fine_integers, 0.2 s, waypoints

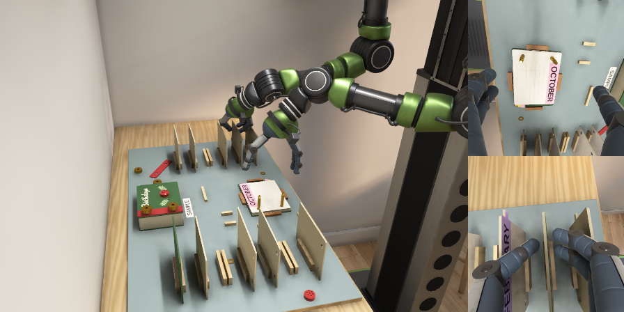R 440 -318 931, 0 -57 -82, -100 0 0, 16, tips 0 -17 146, 12 16 147, -12 17 147. L 421 18 969, 15 1 -99, 99 0 15, 120, tips 0 69 146, 12 -68 147, -12 -68 146. Base. Camera 726 867 1484, -21 -85 -48, -97 23 1
44005,-31791,93075,18775,-18803,5829,1615,0,-1669,14554,1152,1640,14670,-1152,1672,14679,42111,1822,96886,21429,21464,1725,12015,0,6912,14565,1151,-6835,14679,-1152,-6792,14641,0,0,0

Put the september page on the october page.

44038,-31795,93049,18789,-18813,5834,740,0,-1168,14554,1151,1138,14670,-1152,1171,14678,42112,1766,96906,21407,21442,1760,12009,0,6906,14570,1151,-6826,14687,-1152,-6801,14633,18,11,1
